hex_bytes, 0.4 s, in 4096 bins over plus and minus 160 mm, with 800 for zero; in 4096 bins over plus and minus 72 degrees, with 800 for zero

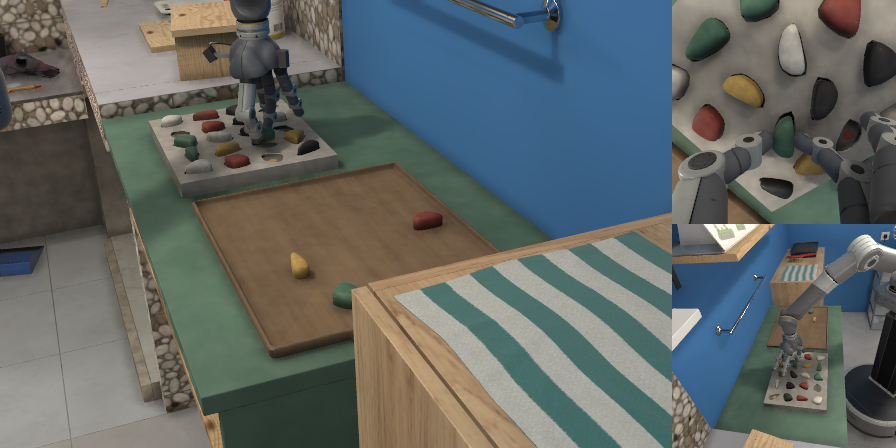R -171 564 1546, -1 100 0, 36 0 93, 21, tips 0 -24 175, 30 95 177, 0 20 178, -30 108 171. Base. Camera 628, -2 45 89, 100 5 0

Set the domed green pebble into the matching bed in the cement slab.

7F9807850800800800F53800800800800800800800800800800800800800800800
